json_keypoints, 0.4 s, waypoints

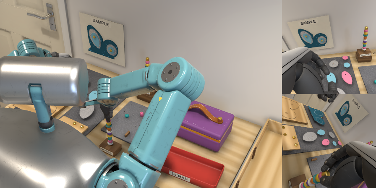R 425 58 173, 0 0 -100, 83 55 -1, 6, tips 14 37 123, 24 57 125, 6 57 125. L 512 281 220, 17 -47 -87, -94 -35 0, 10, tips 18 -29 106, 18 -65 108, 6 -44 74. Base. Camera -341 -551 1026, 68 41 -61, 52 -85 0
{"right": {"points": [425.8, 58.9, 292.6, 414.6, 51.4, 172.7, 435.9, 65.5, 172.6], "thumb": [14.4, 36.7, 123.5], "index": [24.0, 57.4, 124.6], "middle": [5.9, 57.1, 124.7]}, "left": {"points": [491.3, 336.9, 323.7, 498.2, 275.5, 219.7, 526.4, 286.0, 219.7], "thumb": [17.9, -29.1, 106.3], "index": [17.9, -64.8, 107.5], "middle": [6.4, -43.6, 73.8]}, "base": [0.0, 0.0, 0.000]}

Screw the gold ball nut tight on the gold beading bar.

{"right": {"points": [426.8, 60.7, 293.9, 416.6, 63.4, 173.9, 435.9, 58.1, 173.8], "thumb": [16.2, 45.5, 120.6], "index": [22.9, 53.1, 123.0], "middle": [5.8, 52.4, 122.8]}, "left": {"points": [491.3, 337.4, 323.8, 498.2, 276.0, 219.9, 526.4, 286.5, 219.9], "thumb": [17.8, -28.6, 106.7], "index": [17.9, -64.8, 107.4], "middle": [6.4, -43.6, 74.0]}, "base": [0.0, 0.1, 0.000]}
